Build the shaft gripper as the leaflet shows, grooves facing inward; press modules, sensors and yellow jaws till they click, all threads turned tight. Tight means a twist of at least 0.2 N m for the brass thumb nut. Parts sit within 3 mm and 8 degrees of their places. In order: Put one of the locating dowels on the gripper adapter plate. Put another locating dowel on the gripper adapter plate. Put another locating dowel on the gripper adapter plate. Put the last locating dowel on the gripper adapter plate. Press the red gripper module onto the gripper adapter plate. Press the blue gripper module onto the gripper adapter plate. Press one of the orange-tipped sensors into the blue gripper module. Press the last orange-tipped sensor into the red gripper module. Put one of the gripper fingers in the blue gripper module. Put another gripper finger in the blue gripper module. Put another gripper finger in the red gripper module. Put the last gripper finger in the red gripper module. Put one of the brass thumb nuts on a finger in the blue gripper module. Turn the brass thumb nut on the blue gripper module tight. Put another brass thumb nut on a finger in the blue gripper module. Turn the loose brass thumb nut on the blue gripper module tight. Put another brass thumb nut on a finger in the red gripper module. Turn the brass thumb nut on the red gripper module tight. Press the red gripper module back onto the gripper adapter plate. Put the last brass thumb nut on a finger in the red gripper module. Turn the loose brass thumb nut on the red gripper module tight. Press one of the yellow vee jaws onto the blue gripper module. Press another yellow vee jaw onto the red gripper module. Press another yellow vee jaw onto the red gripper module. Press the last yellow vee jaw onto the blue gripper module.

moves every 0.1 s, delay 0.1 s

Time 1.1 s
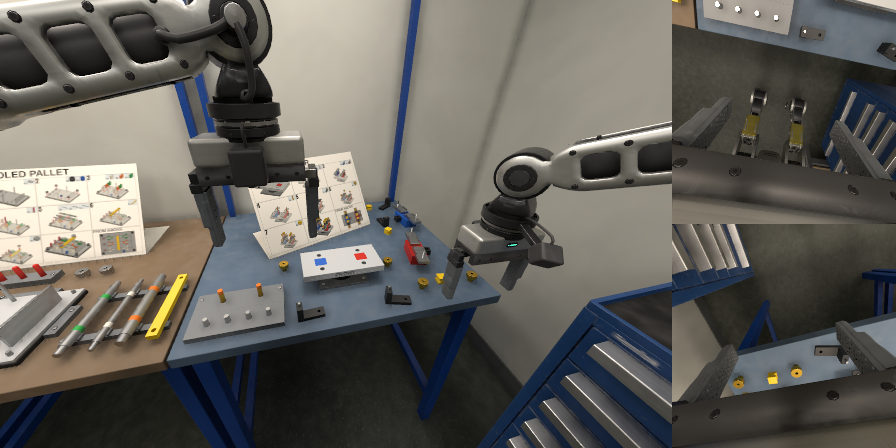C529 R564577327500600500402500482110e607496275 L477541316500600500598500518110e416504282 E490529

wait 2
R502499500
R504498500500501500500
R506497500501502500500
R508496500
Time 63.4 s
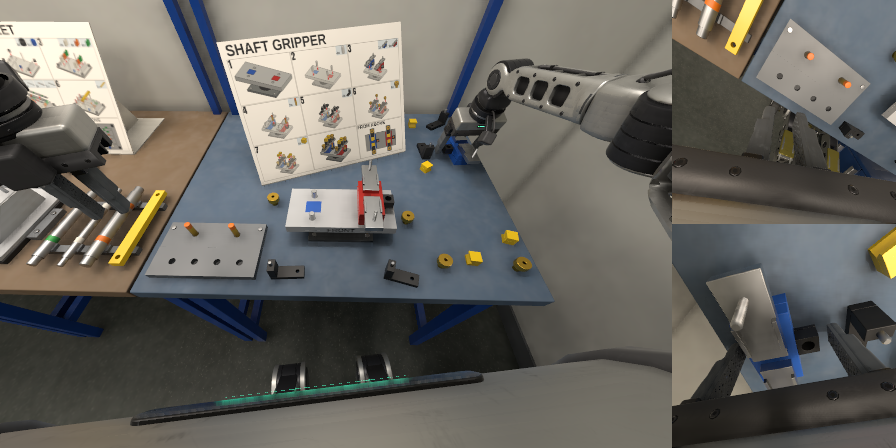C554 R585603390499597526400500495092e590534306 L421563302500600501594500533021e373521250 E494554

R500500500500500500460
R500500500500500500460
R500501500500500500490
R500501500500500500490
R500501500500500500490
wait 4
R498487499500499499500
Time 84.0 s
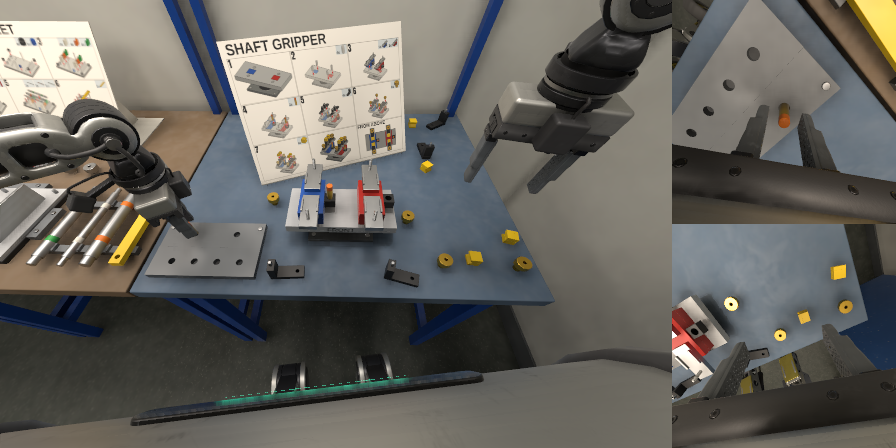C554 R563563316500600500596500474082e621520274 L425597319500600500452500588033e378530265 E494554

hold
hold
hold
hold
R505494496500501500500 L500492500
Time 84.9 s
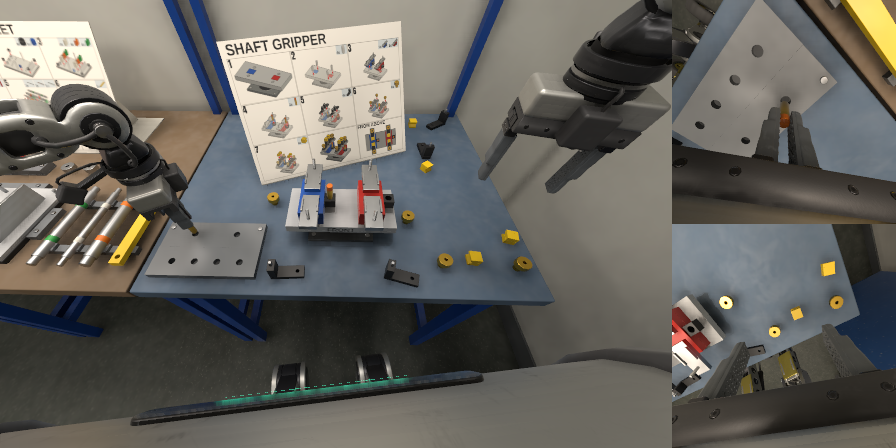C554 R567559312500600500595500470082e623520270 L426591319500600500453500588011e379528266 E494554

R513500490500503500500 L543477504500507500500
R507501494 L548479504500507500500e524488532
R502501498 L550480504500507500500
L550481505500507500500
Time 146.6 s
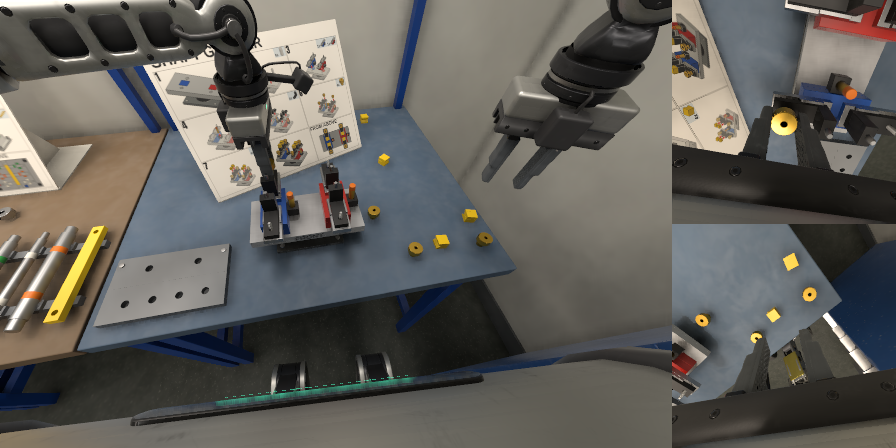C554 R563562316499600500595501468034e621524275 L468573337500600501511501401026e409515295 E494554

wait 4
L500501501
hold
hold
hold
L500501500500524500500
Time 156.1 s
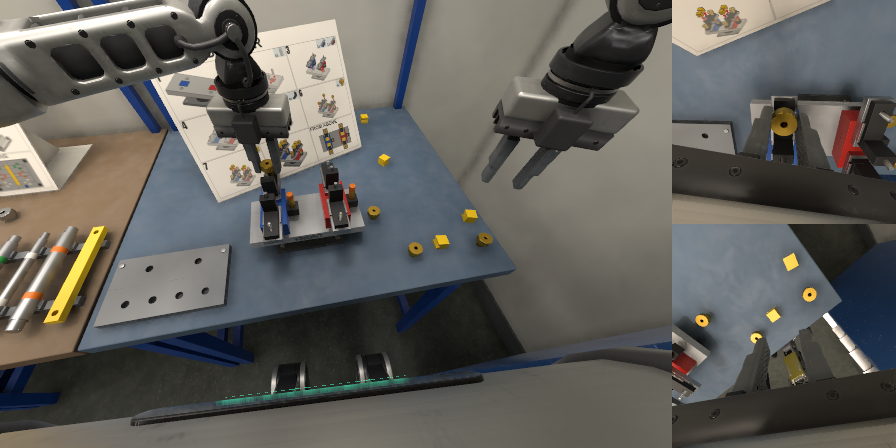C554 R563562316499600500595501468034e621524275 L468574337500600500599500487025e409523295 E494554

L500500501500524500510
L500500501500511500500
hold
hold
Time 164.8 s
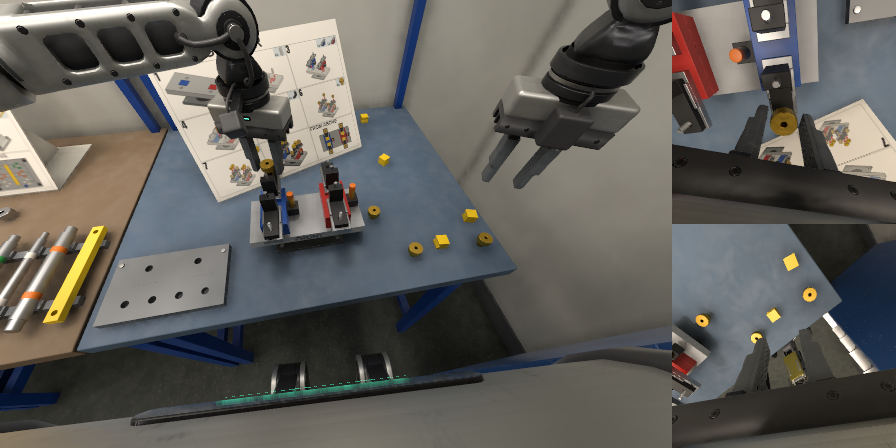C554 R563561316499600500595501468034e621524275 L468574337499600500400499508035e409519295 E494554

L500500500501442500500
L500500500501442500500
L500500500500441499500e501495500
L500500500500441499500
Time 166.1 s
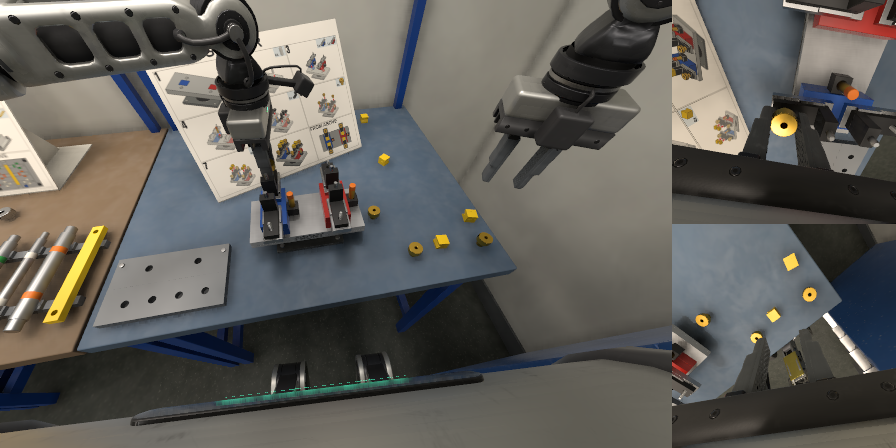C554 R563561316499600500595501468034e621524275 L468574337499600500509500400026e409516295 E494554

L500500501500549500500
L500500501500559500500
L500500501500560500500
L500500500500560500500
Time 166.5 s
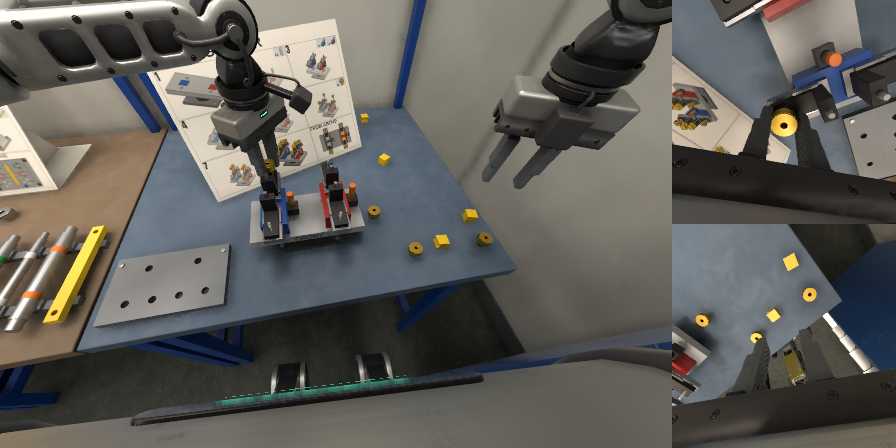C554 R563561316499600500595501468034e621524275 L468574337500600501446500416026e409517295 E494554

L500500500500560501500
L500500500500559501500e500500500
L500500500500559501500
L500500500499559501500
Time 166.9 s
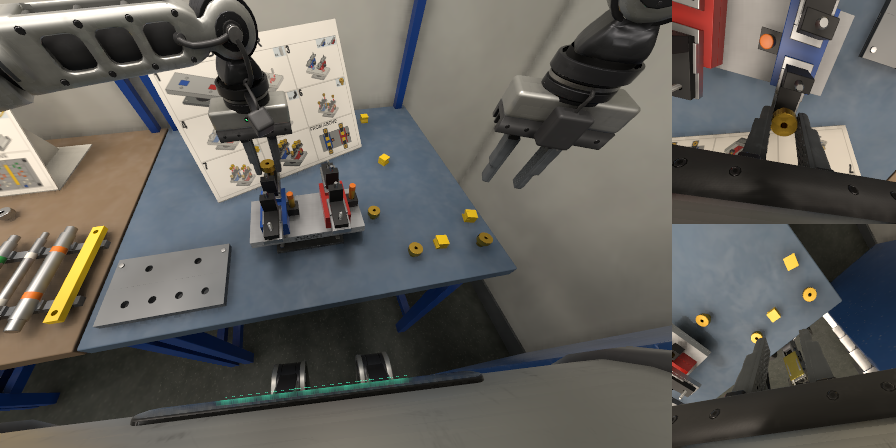C554 R563561316499600500595501468034e621524275 L468575337500600501401500488026e409519295 E494554

L500500500499559501500
L500500500500559501500
L500500500500559500500
L499500500500559500500
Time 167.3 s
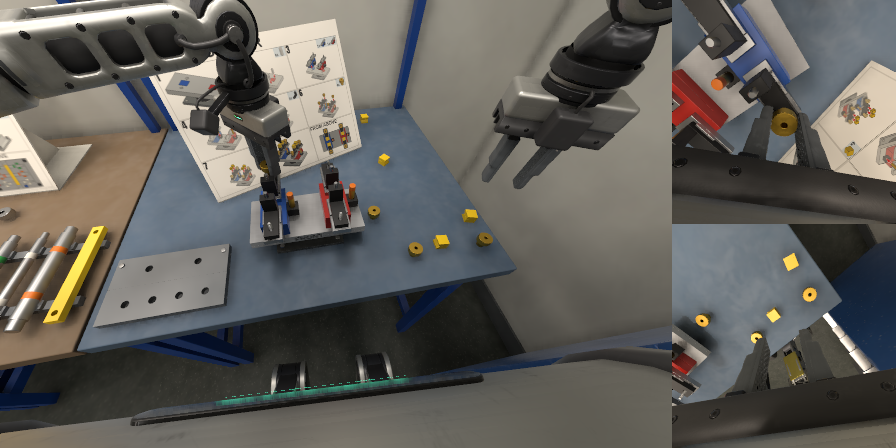C554 R563562316499600500595501468034e621524275 L468575337500600501427499569026e409520295 E494554

L499500500500559501500
L499500501500559501500e500500500
L500500501500559501500
L500500501500558500500
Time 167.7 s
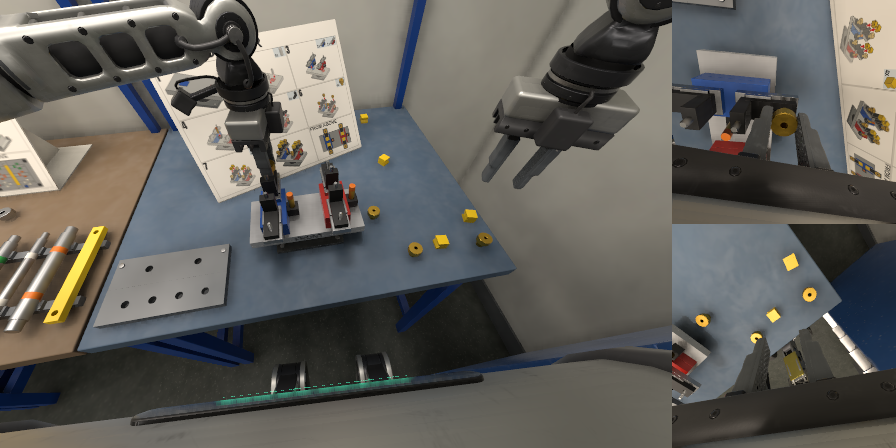C554 R563562316499600500595501468034e621524275 L468575337500600501517500599026e409521295 E494554

L499500501500558500500
L499500501500559500500
L499500501500559501500
L499500501500559501500
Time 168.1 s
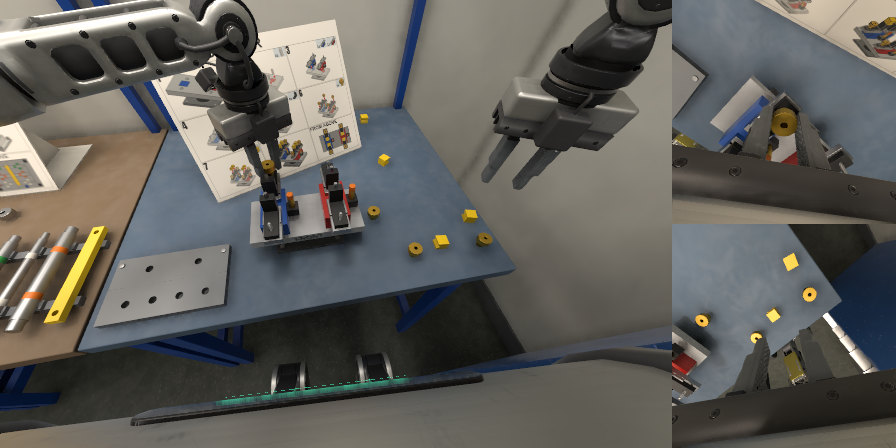C554 R563562316499600500595501468034e621524275 L468575337500600501580500559026e408522295 E494554

L499500501500559501500e502498501
L500500501500559501500
L500500501500556501500
L500500501500541500500
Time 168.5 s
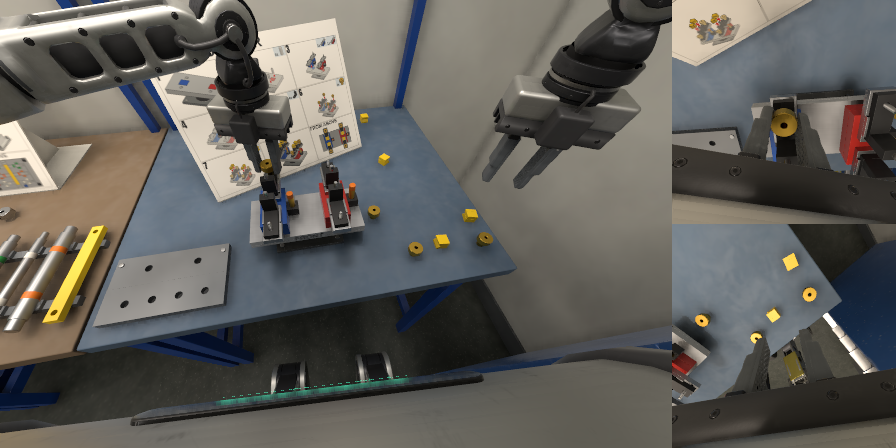C554 R563561316499600500595501468034e621524275 L468574337500600501595500467026e409522295 E494554

L500500501500524500510
L499500501500511501500
L500501500
hold
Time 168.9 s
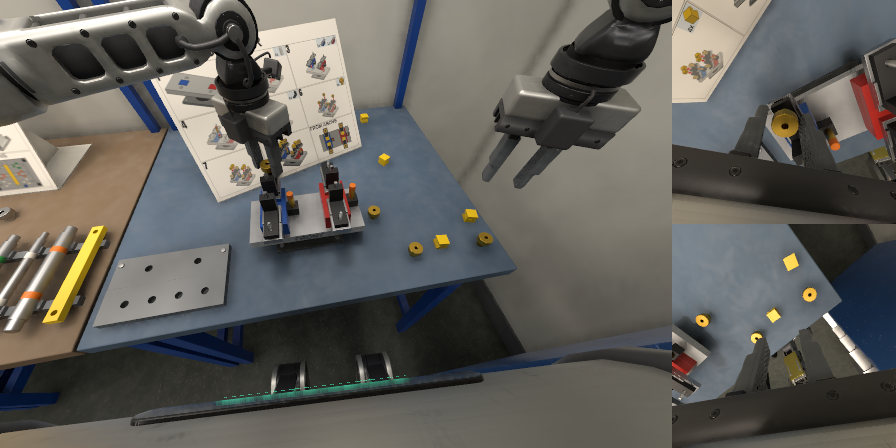C554 R563561316499600500595501468034e621524275 L467575337499600501585501447036e409522295 E494554

hold
hold
L500500500500475499500
L500500500500451499500
L500500500500441500500
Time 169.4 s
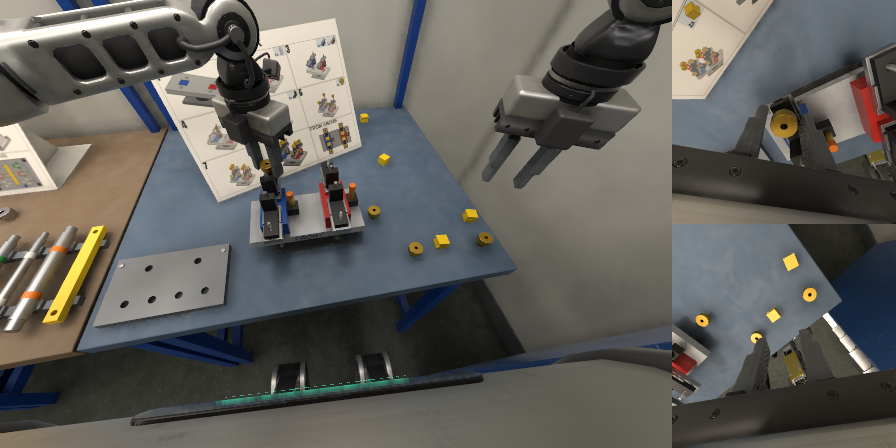C554 R563561316499600500595501468034e621524275 L468575337500600501595500469036e409523295 E494554

L500500500500440500500
L500499500501440500500e499495499
L499499500501440500500
L500500500500440499500
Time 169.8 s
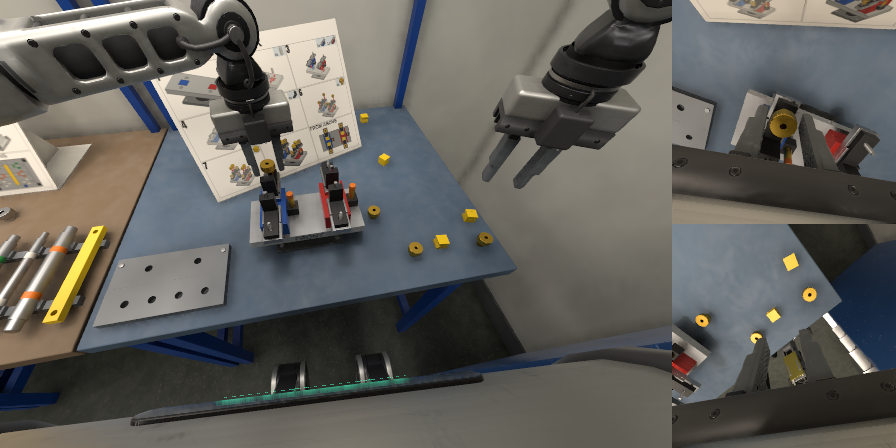C554 R563561316499600500595501468034e621524275 L468575337499600501589500545036e409522295 E494554

L500500500500440499500
L500500500500440500500
L500500500500440500500
L500500500501440500500
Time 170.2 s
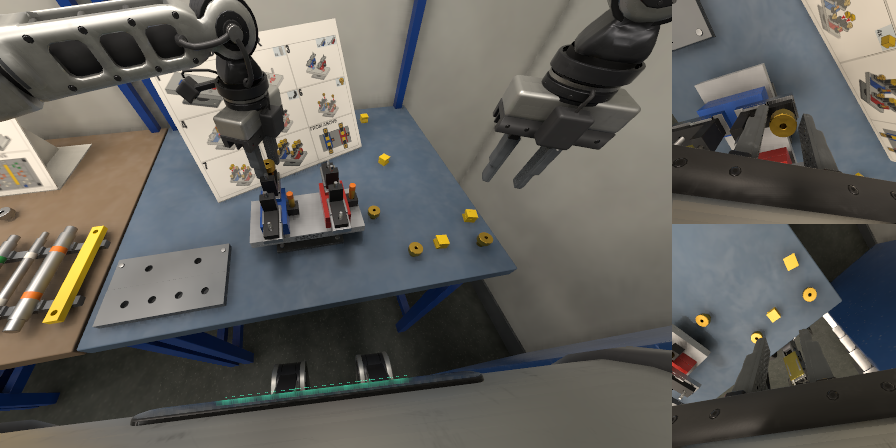C554 R563561316499600500595501468034e621524275 L468575337499600500521500598036e409521295 E494554

L500500500501440500500e499495499
L500500500500440499500
L500500500500440499500
L500501500500440500500
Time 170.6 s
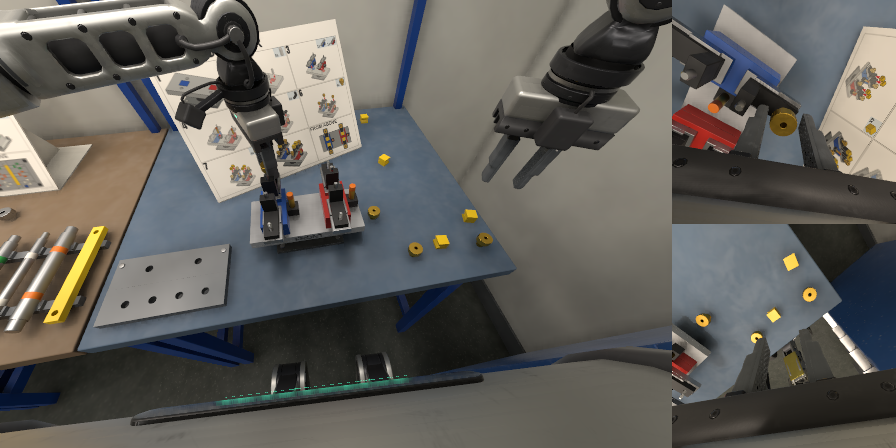C554 R563562316499600500595501468034e621524275 L468575337500600500438499578036e409520295 E494554

L500500500500440500500
L500500500501440500500
L500500500501440500500
L500500500500440500500e500494499
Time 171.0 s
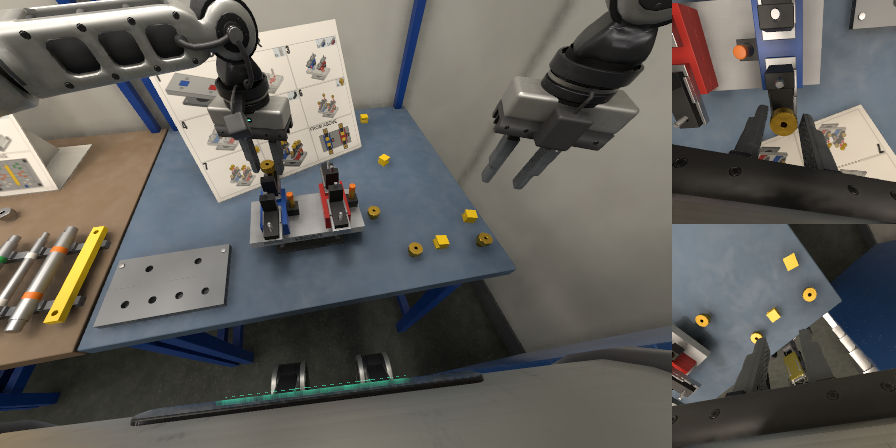C554 R563562316499600500595501468034e621524275 L468575337499600501401500489036e409520295 E494554

L500500500500440500500
L500499500500440500500
L500500500500443499500
L500500500500458500500
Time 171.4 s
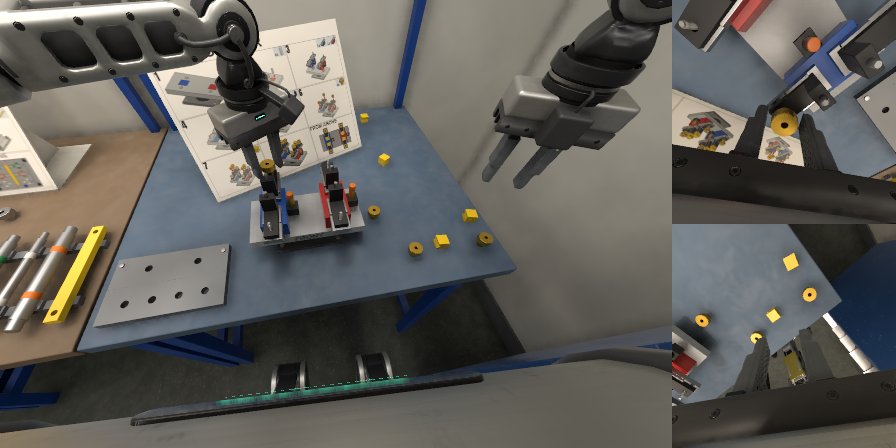C554 R563561316499600500595501468034e621524275 L468575337499600500445500416036e409517295 E494554

L500500500500475500464
L500500500500489500500
hold
hold
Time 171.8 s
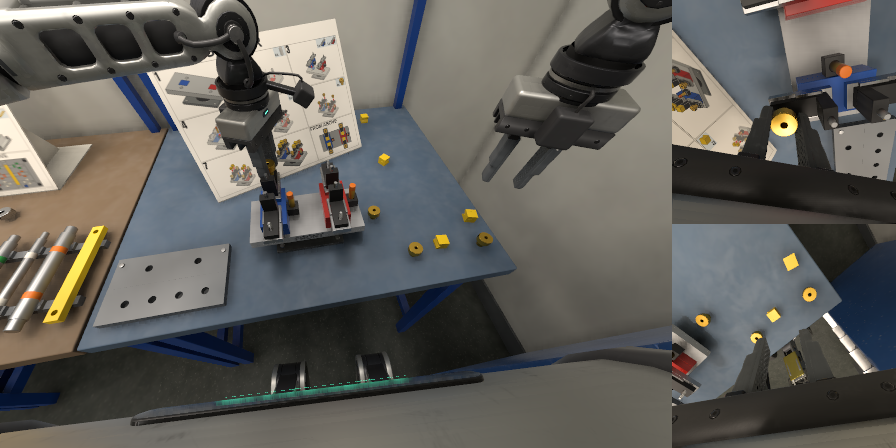C554 R563561316499600500595501468034e621524275 L468575337499600500476500403026e409517295 E494554

hold
hold
L500500500500523500500
L500500500500546500500
L500500500500556500500
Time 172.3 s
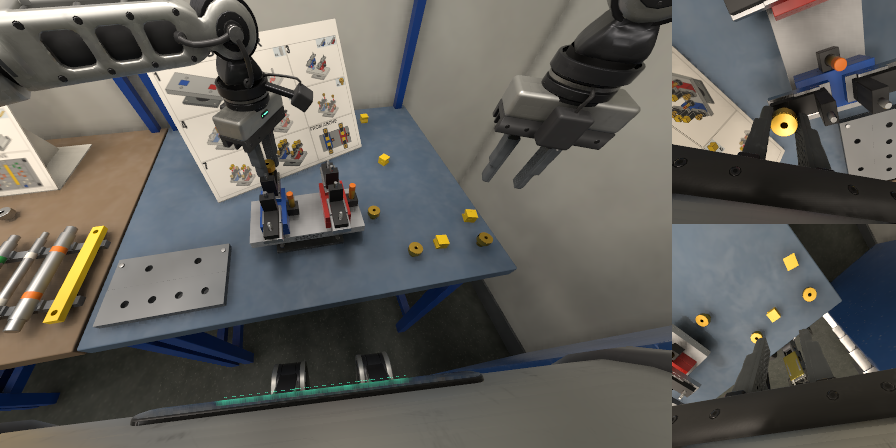C554 R563561316499600500595501468034e621524275 L468575337499600500454500411026e409517295 E494554

L500500500500556500500
L500500500500556500500
L500500500500556500500e500499500
L500500500500556500500
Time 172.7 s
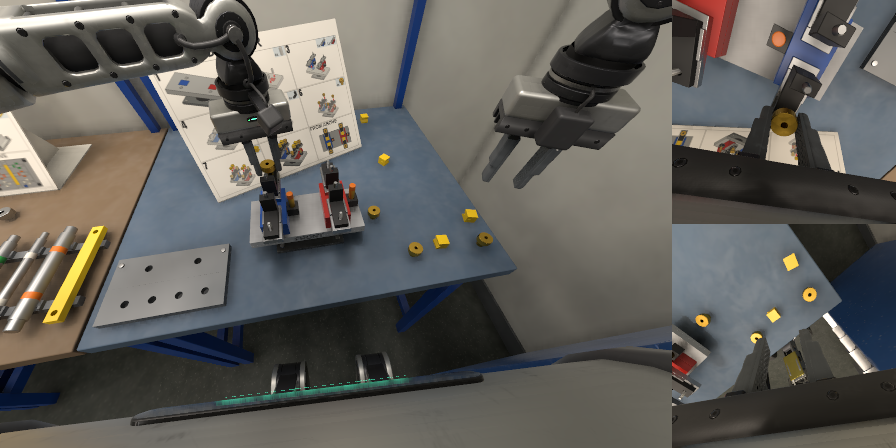C554 R563561316499600500595501468034e621524275 L468575337500600501401500484026e409519295 E494554

L500500500500556501500
L500500500500556501500
L499500500500557501500
L499500500500557501500
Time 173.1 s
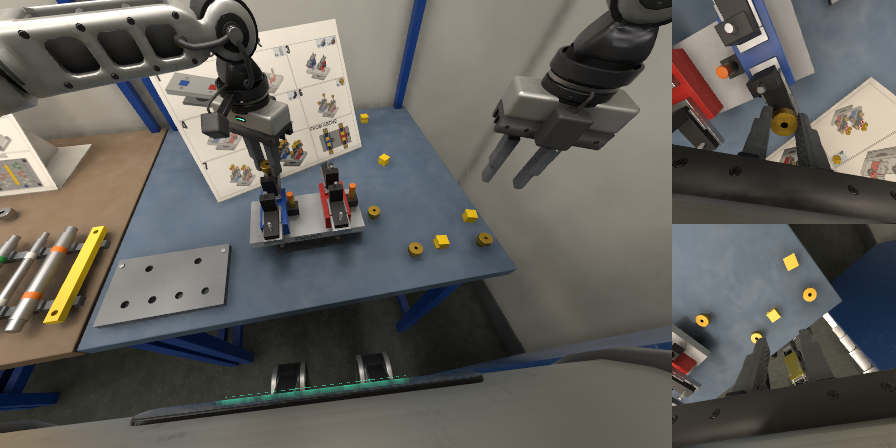C554 R563562316499600500595501468034e621524275 L468575337500600501422500563026e409520295 E494554

L499500500500556501500
L499500500500556501500
L499500500500556501500
L499500500500556501500
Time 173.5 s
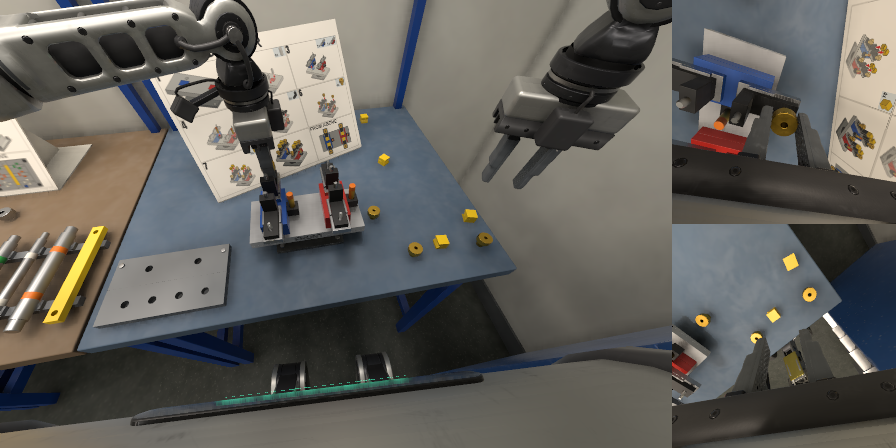C554 R563562316499600500595501468034e621524275 L468575337500600500484500599026e408521295 E494554

L499500501500556501500
L499500501500556501500e502498501
L499500501500556501500
L499500501500556501500
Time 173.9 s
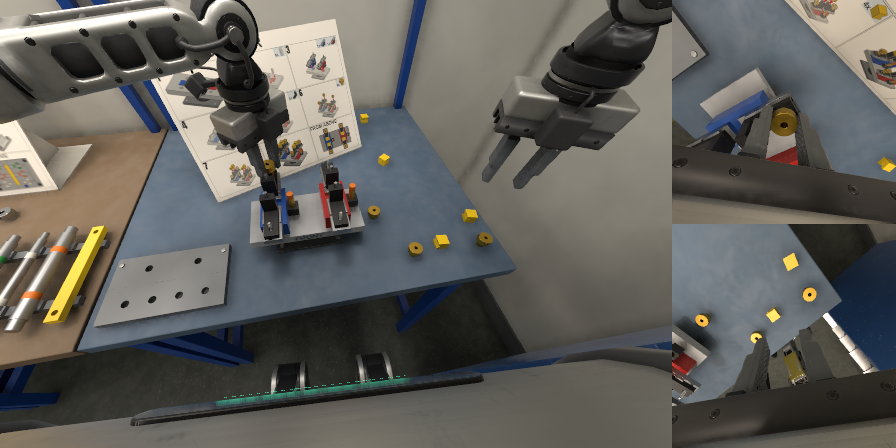C554 R563561316499600500595501468034e621524275 L468575337500600500562500579026e409522295 E494554

L499500501500555501500
L499500501500550501500
L499500501500543501500
L499500501500533501500
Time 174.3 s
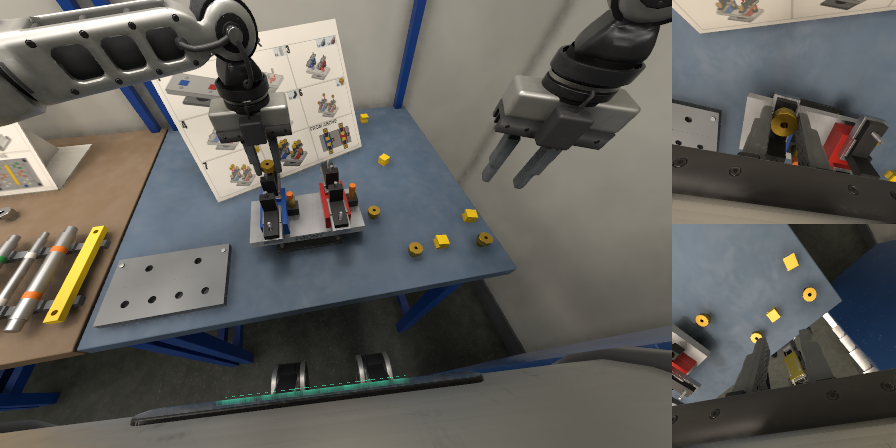C554 R563561316499600500595501468034e621524275 L468575337500600500600500506026e409522295 E494554

L499500501500523501500
L500500500500513500500
hold
hold
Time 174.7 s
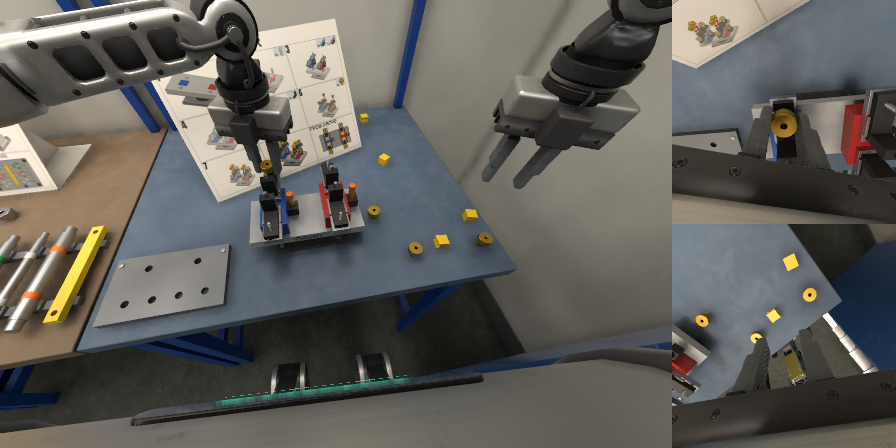C554 R563561316499600500595501468034e621524275 L468575337500600501599500485026e409523295 E494554

L500500500500511500500
L499500500500520500500
L499500500500515500500
hold
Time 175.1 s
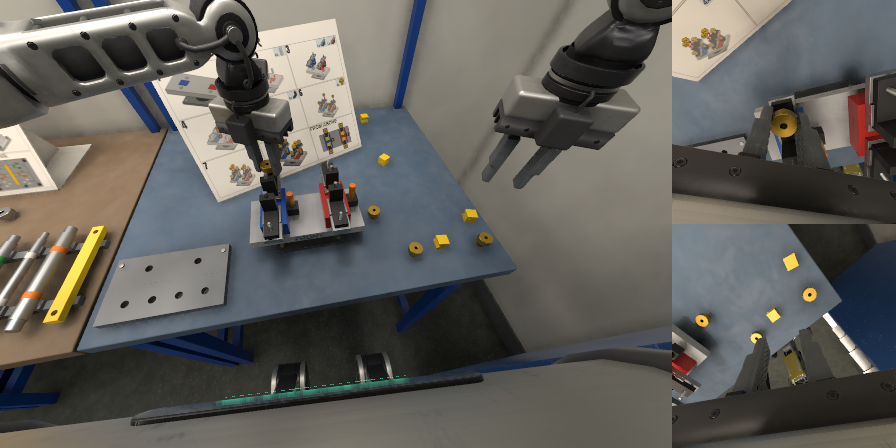C554 R563561316499600500595501468034e621524275 L468575337500600501595500468026e409523295 E494554

hold
L499500500500511501500
L499500500500520501500
L499500500500516501500
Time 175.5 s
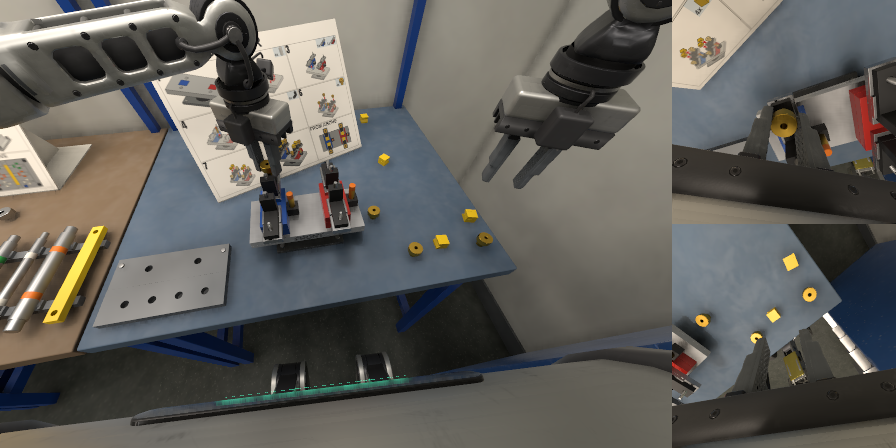C554 R563561316499600500595501468034e621524275 L468575337500600501591500458026e409523295 E494554

hold
hold
L499500500500502500510
hold
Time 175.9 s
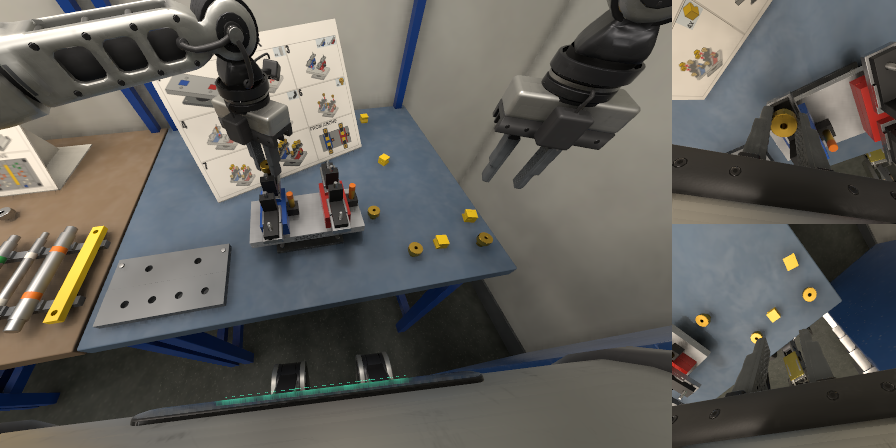C554 R563561316499600500595501468034e621524275 L468575337500600501586501450025e409523295 E494554

hold
hold
hold
hold
R489498504500502500516 L501488500
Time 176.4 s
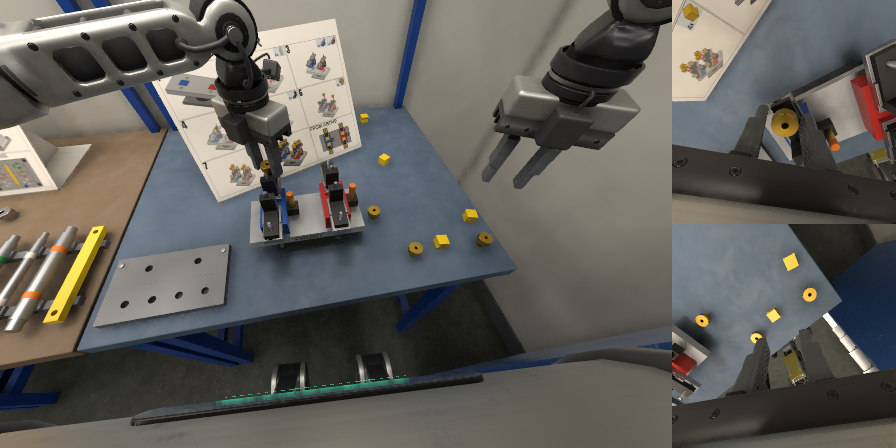C554 R563561316499600500595501468034e621524275 L467575337500600501586501449036e409523295 E494554

R477498508500504500500 L499476499500499500500
R466508513500506500500 L492473495500496500500
R460521515500508500500 L484476488500493500500e484487489
R457529516500509500500 L474480480500490500500e476488483
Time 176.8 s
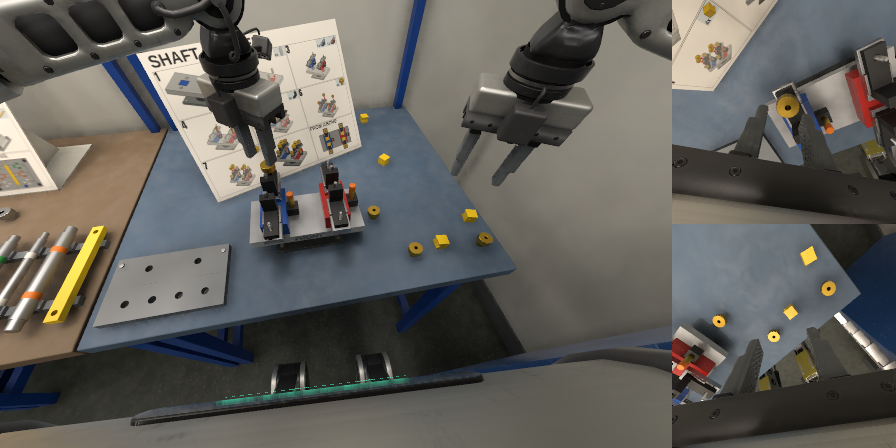C554 R552564320499600500592501461050e616523284 L465566335500600501588501452036e408519295 E494554

R457532516501509500500 L467484474499487500500e468492476
R458534516501508500500 L463488471499485500500
R459535515500508500500 L462491471500484500500
R463536514500507500500 L461493470500484500500
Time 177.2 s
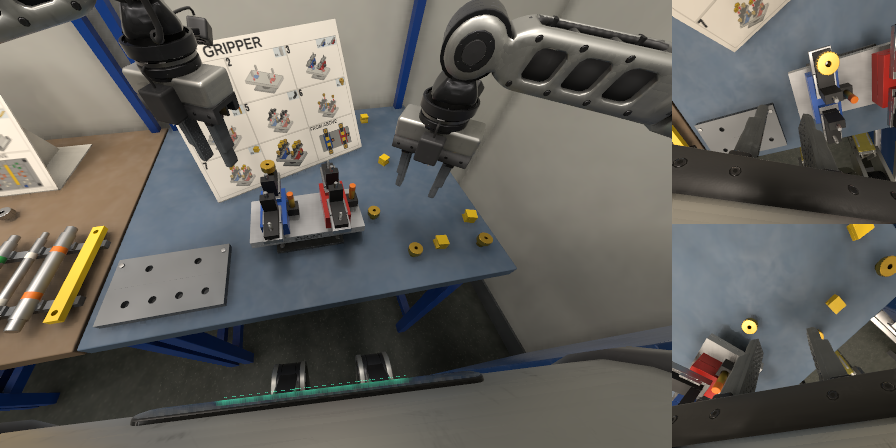C554 R532579327500600499586500449050e599530301 L449559323500600501596501473036e391516281 E494554

R468535512501506500500 L460494470499484500500
R478531508501504500500 L461496470499484500500
R487525505501503500500e487509506 L462498470499484500500
R495514503e496502502 L465501472499485500500
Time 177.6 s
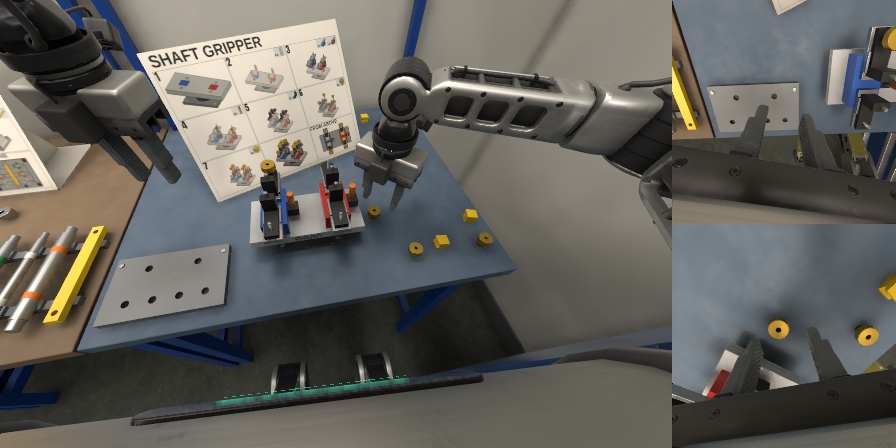C554 R522592331500600499582499443050e590535306 L434557312500600501600500494036e381517269 E494554

R499504501 L469505476499488500500
L478509483499491500500
L486512489500494500500
L494509495
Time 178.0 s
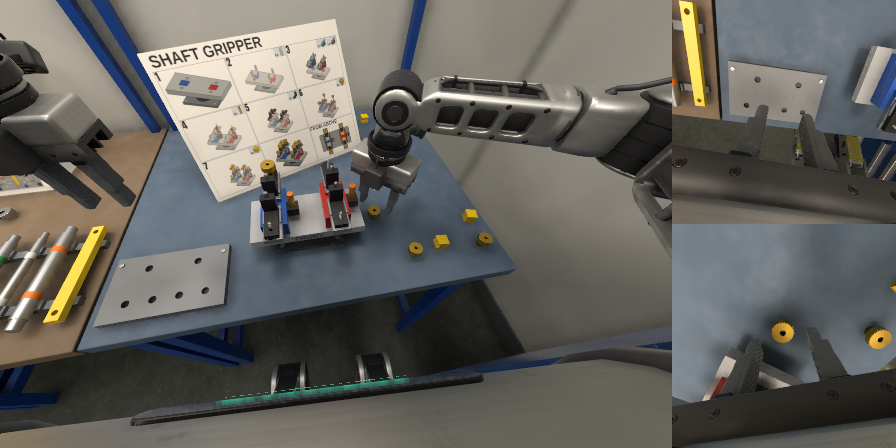C554 R521594331500600500582500443050e589536306 L422561302500600500599500511036e373521251 E494554

hold
hold
L500500500
hold
R500506500
